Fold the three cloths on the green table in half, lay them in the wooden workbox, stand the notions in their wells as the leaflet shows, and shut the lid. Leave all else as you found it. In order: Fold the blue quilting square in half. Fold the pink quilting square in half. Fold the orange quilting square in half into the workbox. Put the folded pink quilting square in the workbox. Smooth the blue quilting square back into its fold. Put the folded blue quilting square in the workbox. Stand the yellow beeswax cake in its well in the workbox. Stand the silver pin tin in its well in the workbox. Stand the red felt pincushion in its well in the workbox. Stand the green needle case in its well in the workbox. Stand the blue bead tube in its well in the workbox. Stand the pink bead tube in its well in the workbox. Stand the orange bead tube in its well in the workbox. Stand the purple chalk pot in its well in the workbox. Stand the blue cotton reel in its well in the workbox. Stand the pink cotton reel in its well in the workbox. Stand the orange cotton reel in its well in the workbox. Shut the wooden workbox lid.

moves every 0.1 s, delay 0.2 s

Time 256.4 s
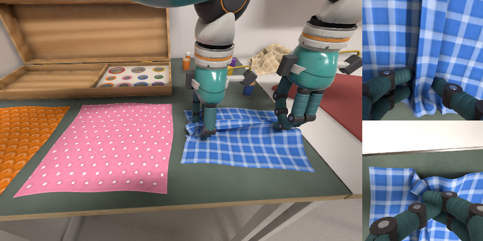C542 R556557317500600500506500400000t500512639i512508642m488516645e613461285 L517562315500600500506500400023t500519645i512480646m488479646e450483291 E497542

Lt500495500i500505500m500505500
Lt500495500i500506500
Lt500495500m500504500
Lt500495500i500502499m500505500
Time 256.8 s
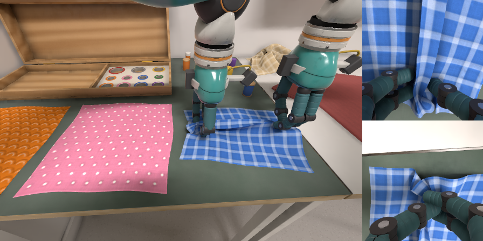C542 R556557317500600500506500400000t500512639i512508642m488516645e613461285 L517562316500600500506500400014t500513646i512482647m488484646e450482291 E497542

Lt500495500
Lt500495500m500505500
Lt500495500m500505500
Lt500495500i500501500m500505500
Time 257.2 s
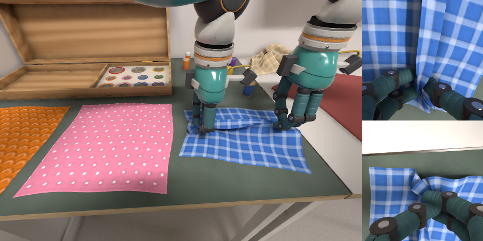C542 R556557317500600500506500400000t500512639i512508642m488516645e613461285 L517562316500600500506500400005t500508646i512483647m488489647e450483291 E497542

Lm500506500
Lt500498499m500502499
Lt500494497i500504499m500505498
Lt500492496i500506498m500507497
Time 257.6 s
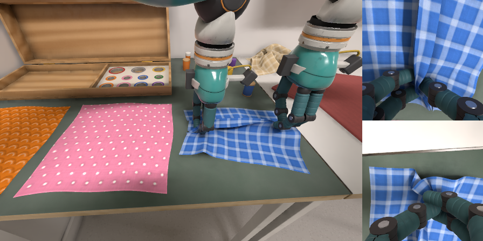C542 R556557317500600500506500400000t500512639i512508642m488516645e613461285 L517562316500600500506500400000t500504647i512484647m488491648e450482291 E497542

hold
hold
Li500503499
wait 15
R500502500
R500505500
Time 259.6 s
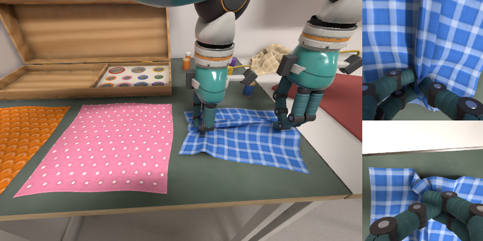C542 R556557317500600500506500400000t500512639i512508642m488516645e613461285 L517562315500600500506500400000t500503646i512487646m488490647e450482291 E497542

R500508500
R500509501 L500502500
R500509501
R500509500
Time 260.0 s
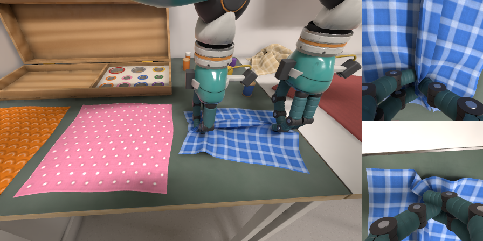C542 R556559317500600500506500400000t500512639i512508642m488516645e612462285 L517562315500600500506500400000t500503646i512487646m488490647e450482291 E497542

R500508500
R500506500
Ri500494498
R500502500
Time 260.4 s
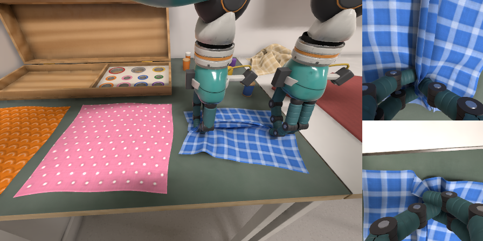C542 R556562317500600500506500400000t500512639i512508642m488516645e611464285 L517562315500600500506500400000t500503646i512487646m488490647e450482291 E497542

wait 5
Rt500508494i500495498m500487495 Lt500495498i500502500m500506498
Rt500494500i500504501m500496498 L500502499t500511502i500489502m500491501
Rt500468507i500519504m500511501 Lt500533504i500469503m500472503
Rt500458507i500525504m500521502 L500502499t500554501i500456501m500457501
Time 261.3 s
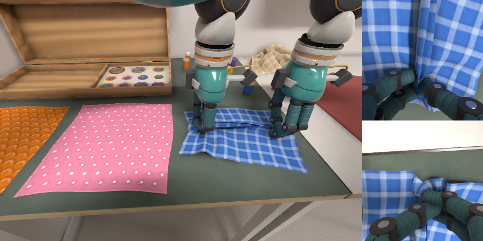C542 R556563317500600500506500400000t500511639i512508642m488516645e611465286 L517562316500600500506500400000t500503646i512486646m488490647e450483291 E497542

Rt500458506i500527504m500523502 L499503499t500551499i500459499m500458500
Rt500470500i500525502m500519501 Lt500541494i500468494m500460494
Rt500482499i500522501m500513500 L498504500t500529491i500479494m500464492
Rt500494500i500485500m500483499 Lt500508497i500486495m500469492
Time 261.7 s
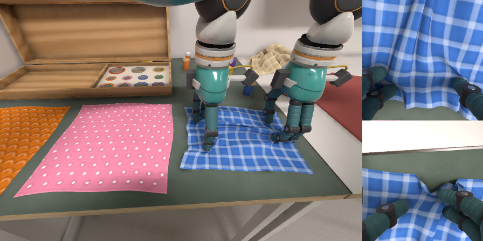C542 R556563317500600500506500400044t500471645i512529646m488534646e611465286 L518562314500600500506500400084t500553648i512446648m488459649e450482291 E497542

Ri500505500m500501500 L499501500t500499500m500487495
Rt500502501i500505500 Lt500492503i500505501m500507502
Ri500510500m500509500 L501500499t500494502i500510503m500513504
R500501500m500504500 L500500499i500510503m500512504
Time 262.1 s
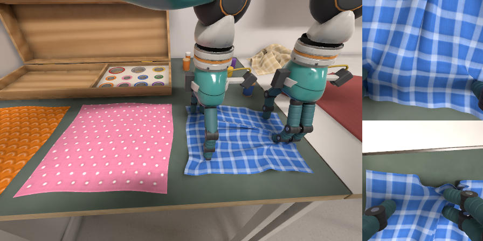C542 R556563317500600500506500400056t500460645i512534647m488533647e611465286 L517563314500600500506500400121t500565644i512429643m488426642e449483291 E497542

R500501499i500506500 L500500499t500495502i500507503m500508503
L500500499t500490502i500509502m500509502
L500501499t500484502i500512502m500512502
L500501499t500483502i500513502m500512502
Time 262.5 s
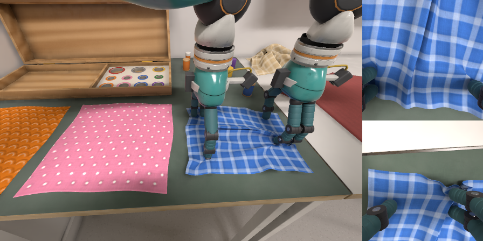C542 R556563317500600500506500400061t500461646i512540646m488538646e611465286 L517562314500600500506500400106t500562645i512439646m488440646e449483291 E497542

Ri500501501 L499502499t500487501i500509501m500508501
Ri500500501 Lt500494500i500504500m500503500
L499503500t500498499m500500499
Ri500500501m500501501 L499503499i500501499
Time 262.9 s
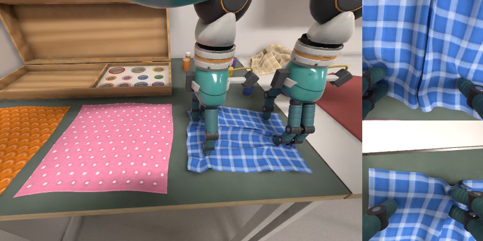C542 R556563317500600500506500400062t500461646i512541646m488538646e611465286 L517562313500600500506500400084t500551647i512449648m488450648e449483291 E497542

Ri500499501 Lm500500499
L499502499i500502500m500501500
Ri500498500 L499502498i500502500
Lm500501500
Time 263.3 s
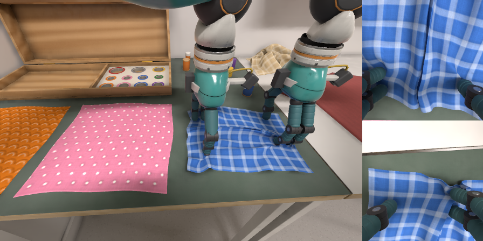C542 R556563317500600500506500400061t500461646i512540647m488538647e611465286 L517562313500600500506500400084t500550646i512449647m488450647e449483291 E497542

Rm500501500 L499502498t500501500
Ri500498500
L499502498
R500501500i500497500
Rm500501500 L499502498i500501500
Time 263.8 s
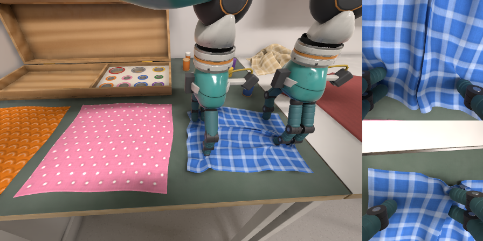C542 R556563317500600500506500400061t500461646i512539647m488538647e611465286 L517562312500600500506500400082t500549646i512449647m488450647e448483291 E497542

L499502498
R500501500 L499502498
L499502498
Ri500497500
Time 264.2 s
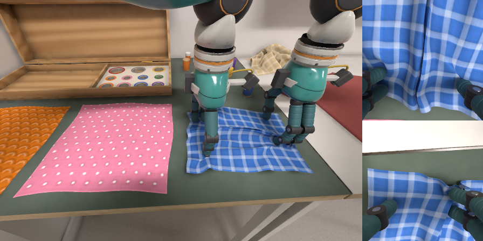C542 R556563317500600500506500400060t500461646i512539647m488537647e611465286 L517562312500600500506500400082t500549646i512449647m488450647e448483291 E497542

Ri500497499
Rm500502500
hold
Ri500499500
Ri500501501
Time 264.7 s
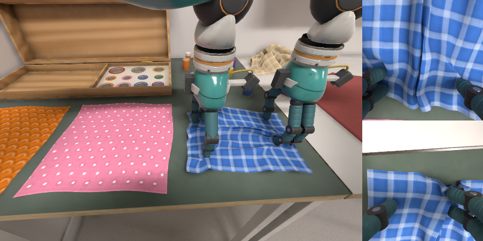C542 R556563317500600500506500400059t500461646i512536646m488538646e611465285 L517562312500600500506500400082t500549646i512449647m488450647e448483291 E497542

hold
R500499500 L499500499
R500496500i500502500 L499498499
R500492500m500501500 L499494500
R500489500i500501500m500499500 L500491500e499491502
R500487500m500499500 L501490500
R500487500 L501490500t500509500i500493500m500492500
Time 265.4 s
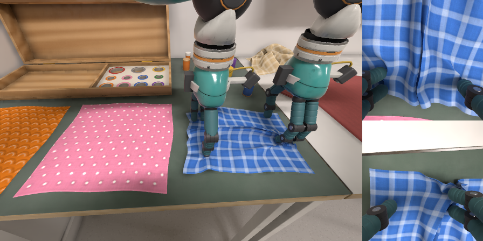C542 R556560317500600500506500400060t500461646i512538647m488539647e612464285 L517560311500600500506500400083t500550646i512450647m488451647e447482291 E497542

R500489498 L500490499t500510500i500491500m500490500
R500491495 L499490498
R500494495 L499493498t500504499
hold
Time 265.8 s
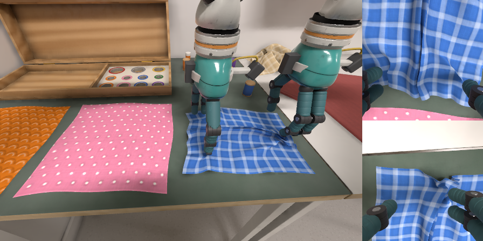C542 R556555316500600500506500400060t500461646i512538647m488538647e613461284 L517556311500600500506500400098t500558646i512443647m488443647e447479292 E497542

hold
L500500500i500499500
hold
R501501496t500509500i500492500m500492500 L500499498t500488500i500508500m500507500
R502501490t500512500i500488500m500488500 L498499494t500487501i500511500m500511500
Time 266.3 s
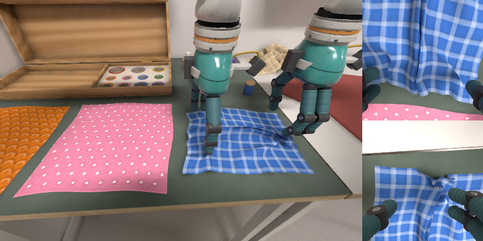C542 R556554315500600500506500400060t500461646i512538647m488538647e614460284 L517555311500600500506500400102t500560645i512441647m488441647e446478292 E497542

R502502485t500512500i500488500m500488500 L497500490t500489500i500511500m500511500
R501502483t500504499i500497499m500497499 L496502487t500495500i500511500m500511500
R501502483t500512497i500491498m500491498 L496503486t500497500i500511500m500511500
R502502484t500504499i500497499m500497499 L495503487t500497500i500511500m500511500
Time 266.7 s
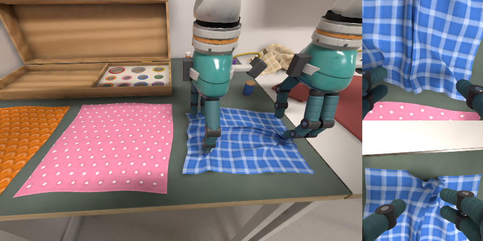C542 R557554311500600500506500400038t500472646i512527647m488527647e615460282 L516555308500600500506500400080t500548646i512452647m488451647e445478292 E497542

R502503485t500510498i500492499m500492499e504497496 L496502487t500494500i500512500m500512500
R502503486t500499501i500500501m500500501 L497502489t500492500i500512500m500512500
R501502487t500496501i500501501m500501501 L497502490t500491500i500512500m500512500
R501502487i500503501m500503501 L496503490t500488500i500506500m500506500
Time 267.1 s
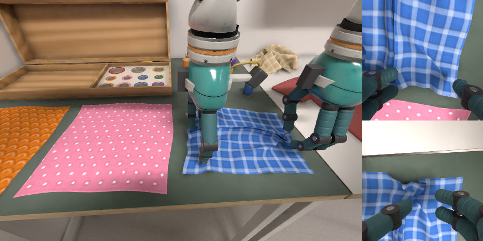C542 R558555304500600500506500400024t500481644i512521645m488521645e618460280 L514555302500600500506500400061t500543646i512465647m488465647e442478292 E497542

R501501489 L497502491t500488500i500506500m500506500
R501501491 L498502493t500495500i500502500m500502500
R501502493 L499501495t500494498i500508498m500508498
L499500497t500496500i500501500m500502500
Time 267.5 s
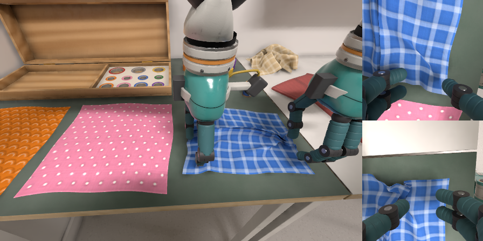C542 R555555293500600500504500400031t500476645i512523646m488523646e615458272 L509555293500600500504500400039t500530646i512474647m488474647e437478287 E497542

L500500499t500494499i500504499m500504499
Lt500488497i500508498m500508498
Lt500499500i500498500m500498500
R500501500 L500501500i500496501m500496501
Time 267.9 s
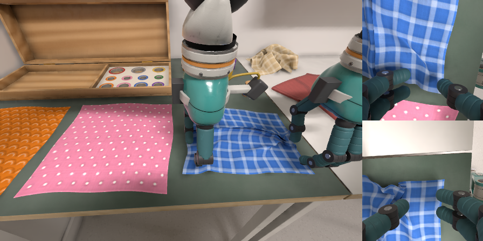C542 R555555292500600500504500400031t500475645i512524646m488524646e616458272 L509555292500600500504500400029t500525645i512478646m488479646e436478287 E497542

R500503500 L499504499t500505502
R500506500 L499506499
R500509499 L499508499
R501510499 L499509498
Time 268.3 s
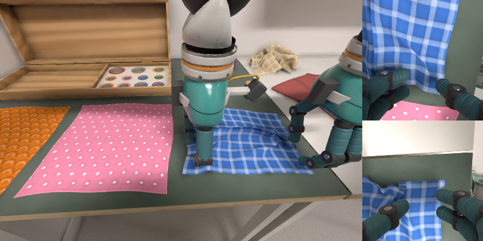C542 R555556292500600500504500400031t500475645i512524646m488524646e616459272 L508556292500600500504500400030t500524645i512477646m488477646e436478287 E497542

R501509499 L498509498
R501508500 L499507498
R500507500 L499506499
R500505499 L499505499
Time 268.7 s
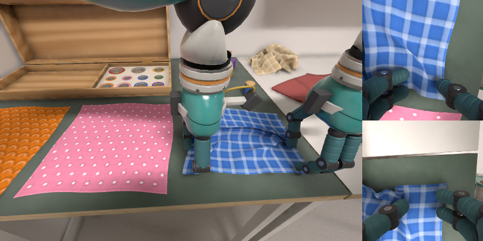C542 R555560292500600500504500400031t500475645i512524646m488524646e615461272 L508560291500600500504500400031t500525645i512476647m488476647e436480287 E497542

hold
R500501500
hold
hold
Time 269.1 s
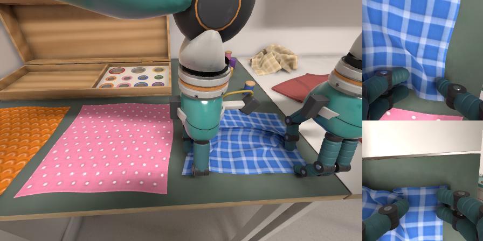C542 R555562292500600500504500400031t500475645i512524646m488523646e615462273 L508561291500600500504500400031t500525645i512476647m488476647e436481286 E497542

hold
Rt500504500i500495500m500496500 Lt500495500i500505500m500505500
hold
Lm500505500
Rt500504500i500495500m500496500 Lt500495500i500506500m500505500
Ri500495500m500495500 Lt500495500m500505500
Rt500504500i500495500 Lt500495500i500501500m500505500
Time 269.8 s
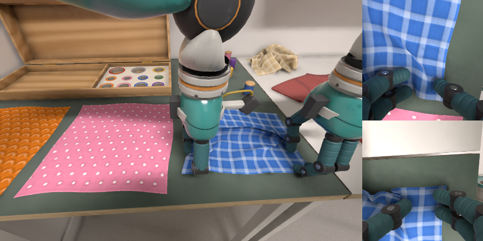C542 R555561291500600500504500400025t500479645i512520646m488522646e615462273 L508561291500600500504500400025t500521645i512477647m488481647e436481286 E497542

Rt500504501i500495500m500499500 Lt500495500m500505500
Ri500495500 Lt500495500m500505500
Rt500504500i500495500 Lt500495500m500505500
Rt500505500i500495500 Lt500494500m500505500
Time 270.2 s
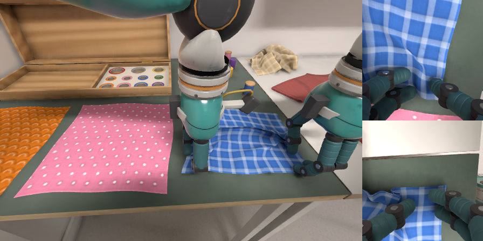C542 R555561291500600499504499400018t500483645i512514647m488522647e615462273 L508561291500600501504501400016t500515646i512478647m488486647e436481286 E497542

Rt500505500i500495500m500499500 Lt500496500m500505500
Rt500505500i500495500 Lt500499499m500506499
Rt500505500i500495500 Lm500506499
Rt500505500i500495500 Lt500500499m500505500
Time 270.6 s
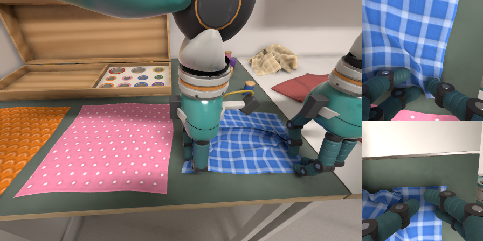C542 R555561291500600500504500400010t500489646i512508647m488522647e615462273 L508561291500600500504500400010t500512646i512478647m488492647e436481287 E497542

Rt500505500i500495500m500499500 Lm500504501
Rt500506500i500496500 Lt500498499i500502499m500499500
Rt500503499i500498499m500498500 Lt500494498i500505499m500502498
Rt500506497i500495498m500494499 Lt500492497i500506498m500503497
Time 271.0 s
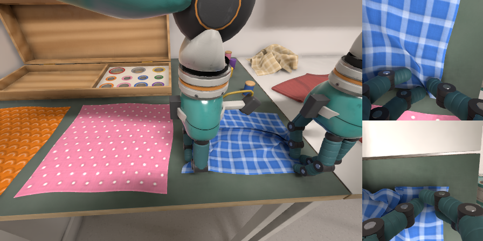C542 R555561292500600500504500400003t500493646i512504647m488523647e615462273 L508561291500600500504500400008t500513646i512479647m488497647e436481286 E497542

Rt500508496i500493497m500493498 Li500505499
Lm500503499
hold
hold
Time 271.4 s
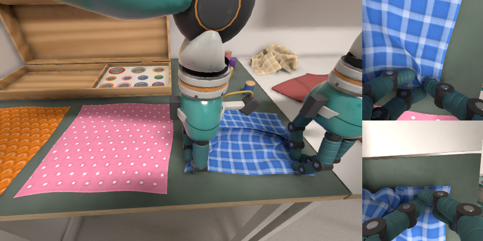C542 R555561292500600500504500400000t500496645i512502647m488518646e615462273 L508561291500600500504500400003t500510645i512484645m488497646e436482286 E497542

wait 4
R500498500 L500498501
R500495500 L500495501e500494502
R500492500i500493497 L500492500e499492503
R500491500 L500491499m500504498
